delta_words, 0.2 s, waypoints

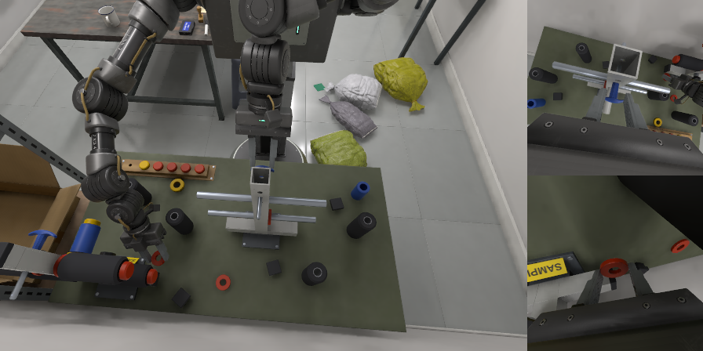R -336 814 126, 18 84 -51, 98 -15 11, 46. L -3 486 283, -4 87 -49, -100 0 7, 32. Base. Camera 884, 0 89 45, 100 0 0

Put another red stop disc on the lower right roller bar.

R right 23 up 38 away 7 cw 6 tipright 13 close 10 L right 0 B500500500
